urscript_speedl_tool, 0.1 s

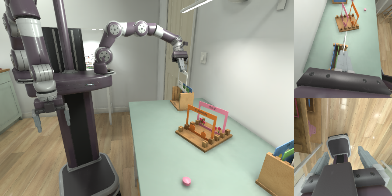R -391 333 566, 0 100 0, -86 0 -51, 94. L 226 163 978, 10 76 -64, -99 0 -15, 1. Base. Camera 1212, 0 35 94, 100 0 0

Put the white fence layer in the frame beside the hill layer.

speedl(in_tool([0.000, 0.000, 0.000, 0.00, 0.00, 0.00]), a=5) # right
rq_move(0) # right
speedl(in_tool([-0.006, -0.001, 0.028, 0.00, 0.00, 0.00]), a=5) # left
rq_move(255) # left
set_base([0.000, 0.000, 0.00])
